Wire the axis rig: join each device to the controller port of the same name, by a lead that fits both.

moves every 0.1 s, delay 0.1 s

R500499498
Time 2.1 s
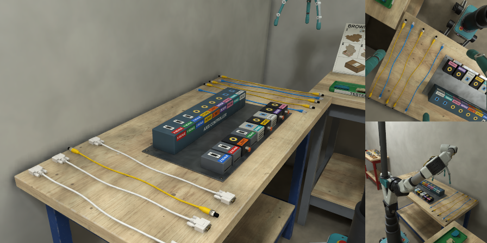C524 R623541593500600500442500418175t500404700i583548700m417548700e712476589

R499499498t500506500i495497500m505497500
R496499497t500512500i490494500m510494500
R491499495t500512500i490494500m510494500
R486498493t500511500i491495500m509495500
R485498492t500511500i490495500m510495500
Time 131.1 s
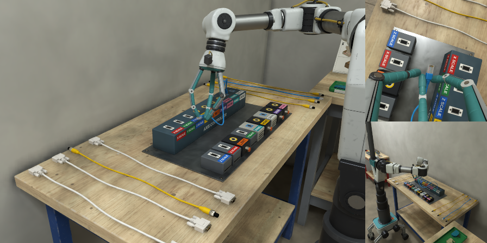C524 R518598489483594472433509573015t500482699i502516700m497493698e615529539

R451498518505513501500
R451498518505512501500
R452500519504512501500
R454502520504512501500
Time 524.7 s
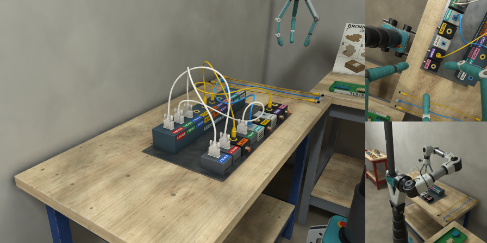C524 R602551547502600498427503568080t500453700i540523700m461523700e654488615

hold
hold
hold
hold
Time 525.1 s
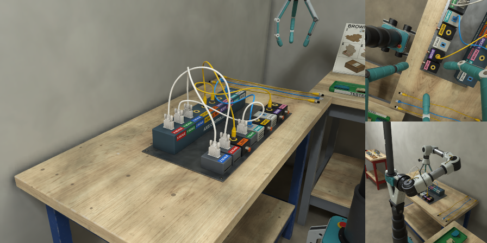C524 R602551546502600498427503568080t500453700i540523700m461523700e655488616

hold
hold
R504503506499500498500t500502500i498499500m502499500
R509508516497499496500t500507500i494496500m506496500
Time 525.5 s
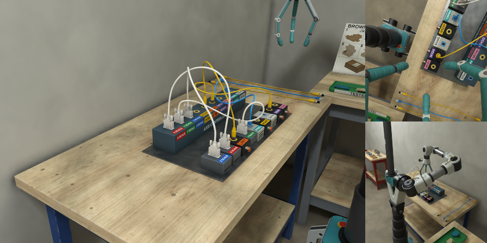C524 R602551547502600498427503568080t500453700i540523700m461523700e656488617

R517516533493498492500t500512500i489494500m510494500
R524524548490497489500t500512500i489494500m511493500
R529530560488497486500t500512500i489494500m511493500e542543539
R532533566487497485500t500513500i489494500m512493500e547543537
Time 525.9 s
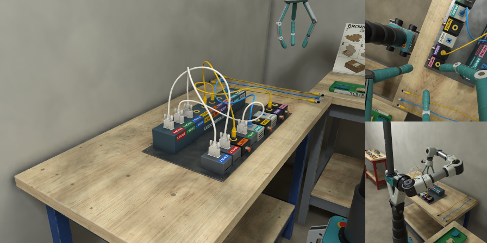C524 R606555554509599492426512566056t500465700i530517700m470517700e661495623

R533535568487497484500t500512500i489494500m506497500e547541532
R533536567487496484500t500511497i486492496m514492495e543539526
R532539565487496483500t500502500i498499500m503498500
R531544562487496483500t500507498i492495497m509495497e528534515
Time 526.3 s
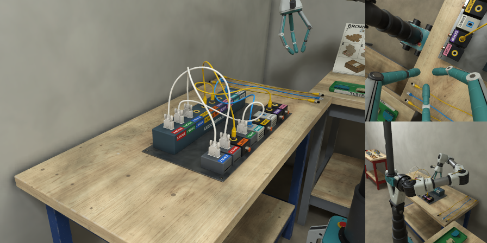C524 R617565575525594478428533560024t500482699i515509699m483510699e676508634

R528551556487496483500t500516495i481489493m518490493e520528510
R525558551488496483500t500498501i503501501m497502501e510527505
R522563547488496483500e501532502
R521566543489496483500e492535498
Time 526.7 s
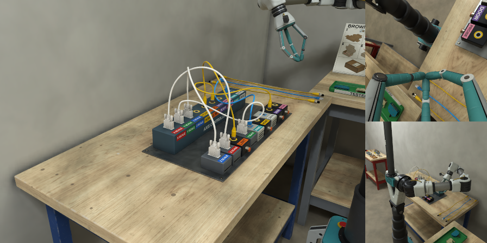C524 R627580593543584467433554551002t500491696i506503696m494503696e683518638

R520568534489496484500e486539496
R517566524490496485500e480539492
R514563512491497486500
R511557502492497488500
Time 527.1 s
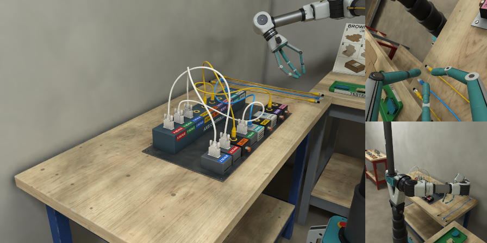C524 R634600605558570458443571540024t500481700i516509699m484509699e680529637

R509547497494497490500
R507534495496498493500
R504520496
hold
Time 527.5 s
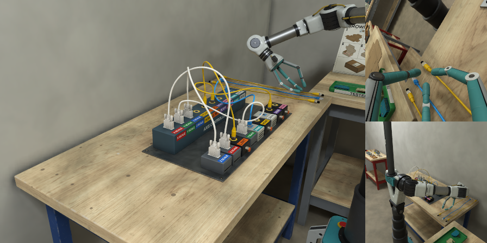C524 R638615605567558455451581532024t500481700i516509699m484509699e673540633

hold
hold
hold
hold
hold
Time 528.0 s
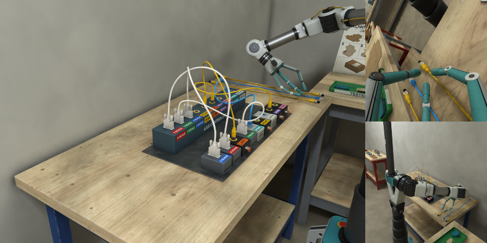C524 R638618605568557455452582532024t500481700i516509699m484509699e672542633

hold
R501498500
hold
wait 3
R506500495
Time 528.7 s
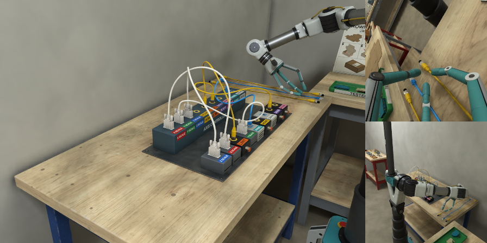C524 R639618605568558455452582532024t500481700i516509699m484509699e672542633

R512501491
R520503485
R525505482
R525508481
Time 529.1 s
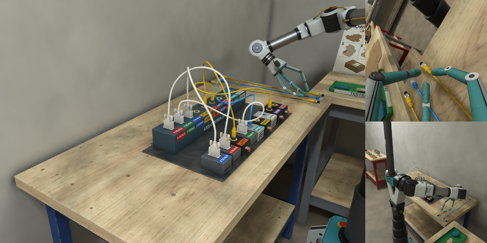C524 R642618603568558455452582532024t500481700i516509699m484509699e675542634

R523511484
R517513488
R511513492
R506511495e499503500
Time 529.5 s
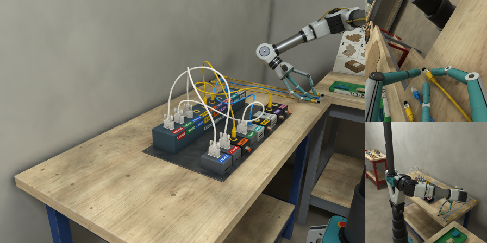C524 R649622598568558455452582532024t500481700i516509699m484509699e681543636

R503508496500499500500e497502499
R501505498
hold
Ri500502501
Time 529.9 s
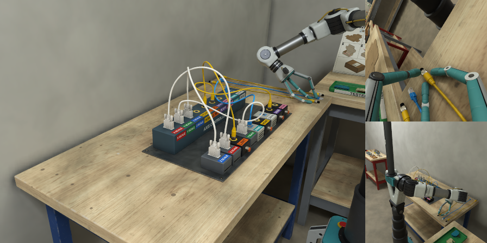C524 R650625598568558455452582531023t500481700i516507699m484507699e681544636

Ri500503501
Ri501504501m500504501
Ri501505501m500505501
Ri486495499m515495499
Ri485495499m515496500
Ri489497500m510498500
Ri490502499m509503499
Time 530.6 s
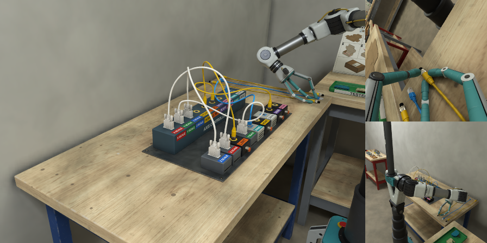C524 R650625598569558455452582531016t500481700i512503700m489503700e681544635

R501499498
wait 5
R501494498
R501487498501500502500
R501478498502500503500
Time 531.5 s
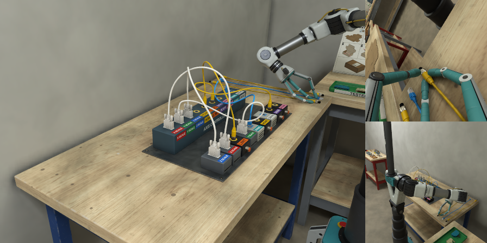C524 R650625598569557455452582531016t500481700i511504701m488505701e681544636

R501471498503500504500
R501470498503500504500
R501474498503500503500
R501483498
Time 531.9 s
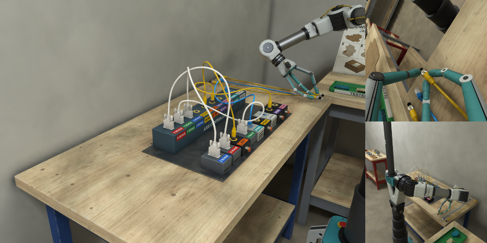C524 R650618598566561457449579533017t500481700i511506702m488507702e685540637

R501490499
hold
hold
hold
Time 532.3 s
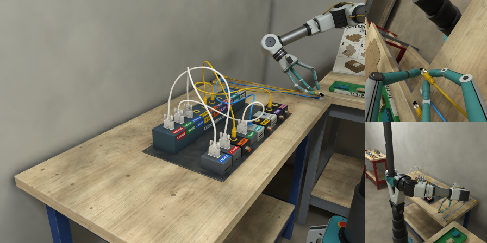C524 R650614598565563458447578534017t500481700i511506702m488507702e686538638

hold
R498496496501503503500
R495492493504506506500
R490485489508510511500
R486480485511514514500
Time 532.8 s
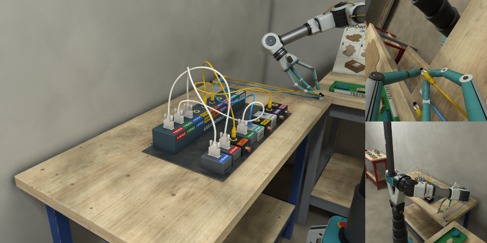C524 R650613597563564457447576536017t500481700i511506702m488507702e688537639

R482476481514517517500e533476508
R481475479516519518500
R479473477518520518500
R479473476519521518500
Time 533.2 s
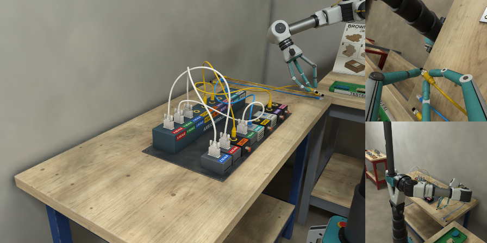C524 R643608592545579459443561555017t500481700i511506702m488507702e696530641

R478473475520521517500
R478474474521521516500
R477475474521521515500
R476476473522521513500
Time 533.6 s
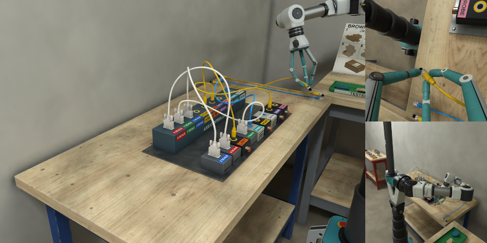C524 R635601586520593470448536578017t500481700i511506702m488507702e702523642

R475476473522520512500
R475476472523520511500e458466489
R474477472524520510500e446462483
R474478472525521508500e434460475
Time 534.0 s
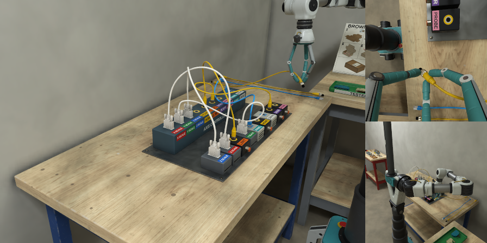C524 R627596581505599488462513591017t500481700i511506702m488507702e693515640

R472483472526521507500e424461466
R470489471526521505500e416465455
R466498469526520504500
R464507468526520503500
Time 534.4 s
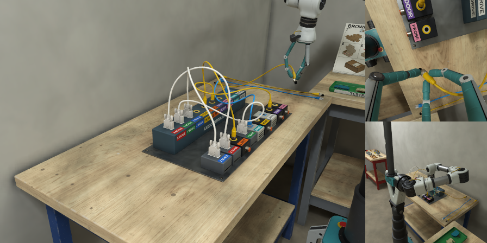C524 R617589573497598519485481597017t500481700i511506702m488507702e670502630

R462514468526520502500
R461519469525519501500
R465525471522516500500e433510425
R470529475517512500500e448507431
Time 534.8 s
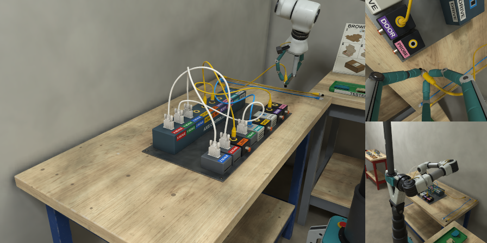C524 R606592566502589545506455589017t500481700i511506702m488507702e641499608

R479531482510507500500e466508451
R487529489
R494523495
R497516498
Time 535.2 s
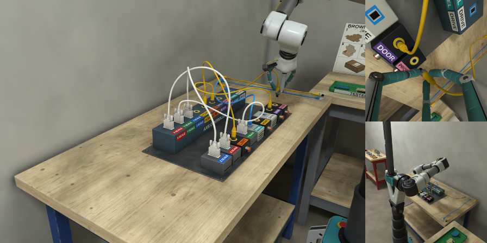C524 R598601560509582557515442580017t500481700i511506702m488507702e628502590

R499509498
R500504498
hold
hold
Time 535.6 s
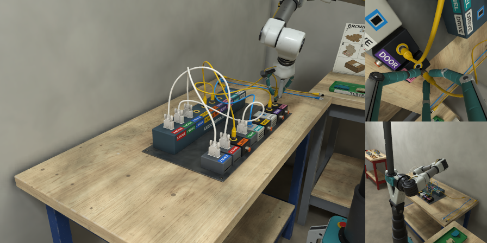C524 R597605560508582557515442580017t500481700i511506702m488507702e626504589

hold
R501500498502500500500
R501502497504500501500
R500504497506500501500
R500505496507501501500
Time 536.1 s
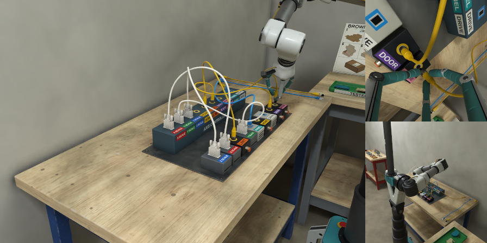C524 R597605560508581558515442580017t500481700i511506702m488507702e626504588

R500505497
R501504497
R501503498502500500500
hold
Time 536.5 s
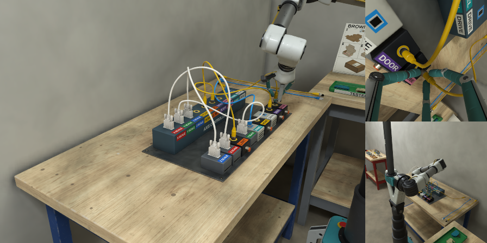C524 R597607560508578563516437576017t500481700i511506702m488507702e623506584

hold
R500499499
hold
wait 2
R500499498499500500500
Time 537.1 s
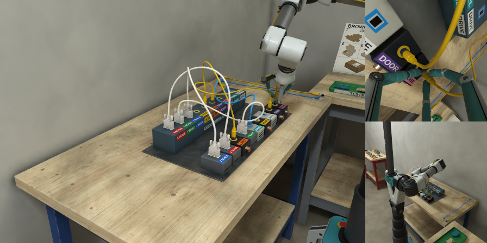C524 R597608560508577563516436575017t500481700i511506702m488507702e623506583

R500501498499500501500
R500502498
R500503498
R500503499
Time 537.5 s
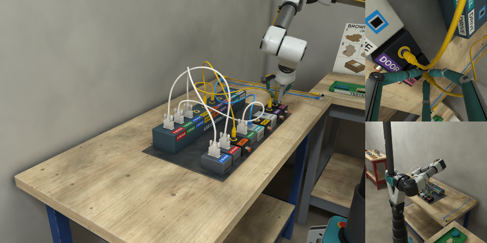C524 R597608560507578563516437576017t500481700i511506702m488507702e623506584

hold
hold
hold
hold
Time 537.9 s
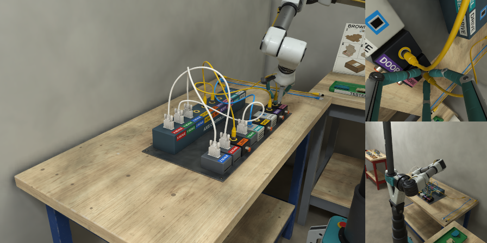C524 R597609560507578563517437576018t500481700i511507702m488508702e623507584

R500501498
R500502498499500500500
R500503498497500500500
R500502498493500501500
R501501499488499502500
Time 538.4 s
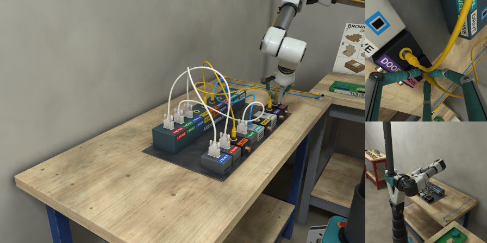C524 R597609559507579562517438577019t500481700i511508702m488510702e623507584

R501499501483499503500
R501498502479499504500
R501497504479499504500
R501499503482499503500
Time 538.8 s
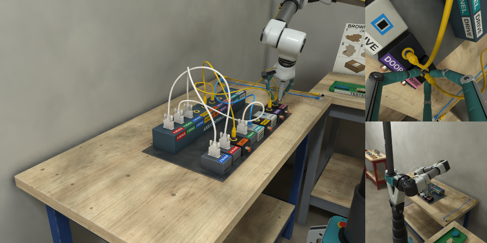C524 R597610559504588547518453586019t500481700i511508702m489510702e628506594

R501500502488499502500
hold
R500502498
R500502498498500500500
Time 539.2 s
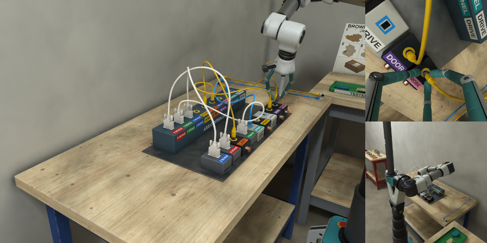C524 R597610559502593536518465592019t500481700i511508702m489510702e635507604

hold
hold
hold
Ri493498498m507497498
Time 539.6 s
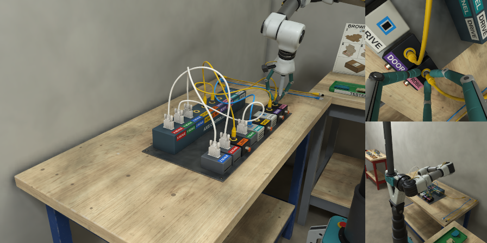C524 R597610559502594535518466592019t500481700i512508702m488510702e636507605

Ri497499499m502499499
Ri501500500m499500500
Rt500498500i501501500m499501500
Rt500497500i501501500m499501500
Rt500497500i502502500m498501500
Rt500495500i505503499m495503499
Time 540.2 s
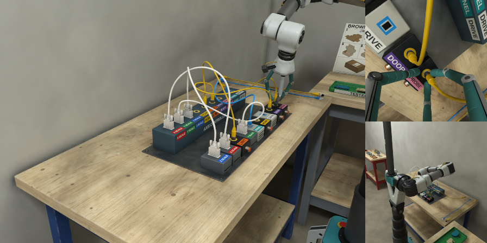C524 R597610559502594534518466592024t500479700i513509702m487511702e636507605

Rt500494500i508504498m492503498
Rt500497500i506502498m494501498
Rt500501500i503501499m498499499
Rt500504500i500499500m500498500
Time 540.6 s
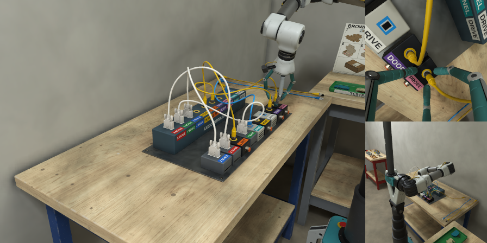C524 R597610559502594534518466592037t500474700i521512700m479513700e636507605

Ri499499500
hold
Rm501500500
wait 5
R501497501497500500500
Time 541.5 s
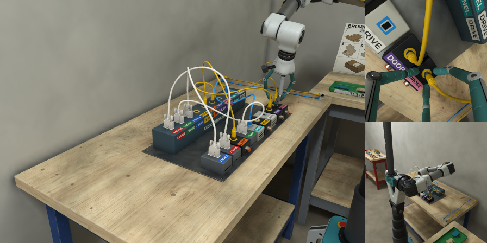C524 R597610559502594534518466592033t500477700i520511700m480512700e636507605

R501494503493500501500
R501491507488500501500
R501488509483500501500
R501487511481500501500
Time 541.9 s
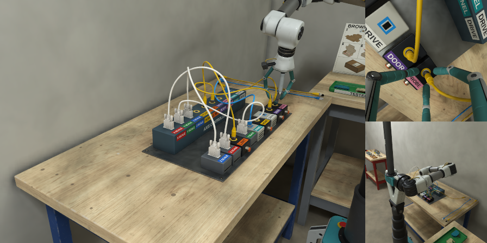C524 R597609560501596527518473595033t500477700i520511700m480512700e640507609

R501487512480500501500
R502488510482499501500
R502491508485499501500
R501493504
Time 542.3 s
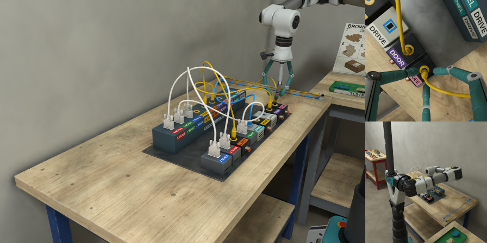C524 R598606562500600506518494598033t500477700i520511700m480512700e652510621

R500496501495500500500
hold
hold
hold
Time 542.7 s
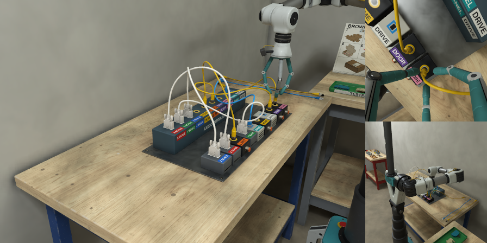C524 R598605563500600500517500598033t500477700i520511700m480512700e657512625

hold
R500500497t500506500i494497500m505496500
R500500495t500512500i489494500m510494500
R500501494t500504499i497498499m503498499
R500500494t500511496i485491494m515492494
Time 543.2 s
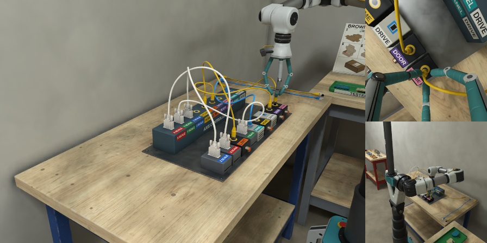C524 R597605562500600500517500598016t500486700i512507700m487507700e657512625

Rt500524490i469482485m531482485
R500500497t500536483i457475474m543475474
Rt500528488i466480480m534480481
Rt500521491i473484485m527484486
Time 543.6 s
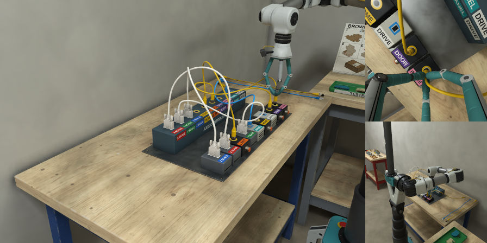C524 R597605561500600500518500598001t500492696i505503697m494503696e656512625

Rt500516494i479488490m521488490
Rt500511497i486491494m515492494
Rt500505499i492495498m508495498
Rt500502500i497498499m503498499
Rm504498499
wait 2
R501501499
R501502500
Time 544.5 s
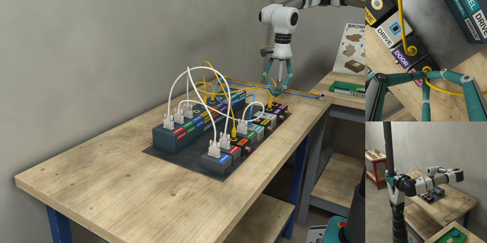C524 R597605561500600500518500598004t500491698i507504698m493504697e656513625

R502505500
R502508500i495497499
R502511500t500504499i494497498m506497498
R501513500t500505499i493496498m507496498
R500514500t500507498i491495497m508495498
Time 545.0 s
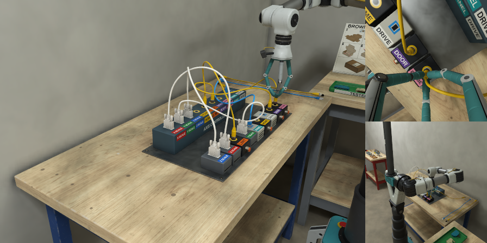C524 R598606561500600500518500598004t500490698i508504698m493504697e656513625

R500516499t500508497i489494496m509495497
R500517499t500509497i488494495m510494497e499505500
R501516499t500510497i487493495m511493497e499506500
R501515498t500510497i486492495m513492497
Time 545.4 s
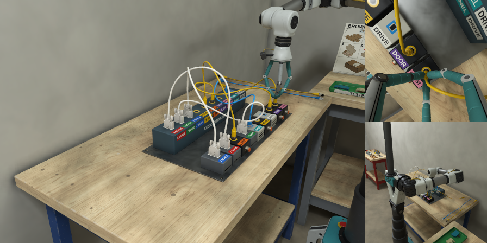C524 R598608562500600500518500598004t500491698i508504697m494504695e656514625

Rt500511496i484491494m514491496
Rt500512496i483490494m515490496
Rt500513496i482490493m516489495
Rt500514495i480489492m518489494
Rt500515494i479488491m519488493
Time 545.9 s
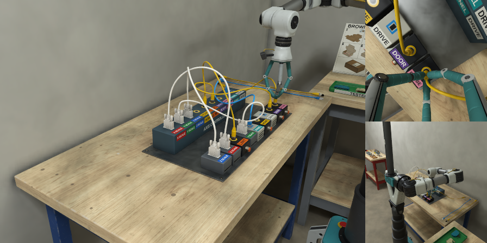C524 R598608562499600500518500598003t500492697i508504697m494505695e656514625

hold
R500511499t500508497i486492495m512492497
R500507499t500495501i501500500m498500502
R500504499t500486502i511506502m488505504
R500502499t500485503i513507503m486507505
R500500498i511507503m484508506
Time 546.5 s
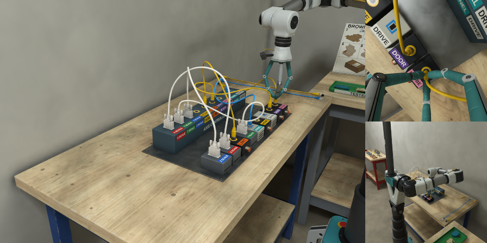C524 R598608562500600500518500598010t500486698i510506697m493505695e656514624

Rt500497501i504502501
R501495498i500501500m499500500
R501494499t500501500i499499500m502499499
R501492499
